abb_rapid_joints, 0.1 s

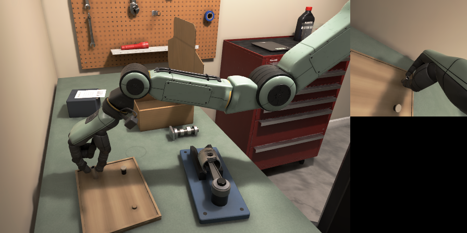R joints 7 43 58 0 -64 0, 848 -76 48, 1 0 -100, 99 -12 1, 2, tips 19 41 149, 21 72 150, 8 52 90, -13 48 80. Torso joints 652. Base. Camera 778 496 490, -23 -85 -47, -97 25 1
MoveAbsJ [7.1,43.2,58.4,0.1,-64.2,-0.5], vmax, fine, tool0;
g_MoveTo 2.0;
Set_thumb [19.3,41.1,149.0];
Set_index [21.1,72.1,150.3];
Set_middle [7.6,52.4,89.8];
Set_ring [-13.4,48.2,79.7];
Set_torso [651.7];
Set_base [0.0,0.0,0.0];

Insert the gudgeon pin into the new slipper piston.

g_MoveTo 0.0;
Set_thumb [20.3,50.4,146.0];
Set_index [22.2,65.0,147.8];
Set_middle [7.6,52.4,86.3];
Set_ring [-13.4,48.2,76.2];
Set_base [-0.1,0.0,0.0];
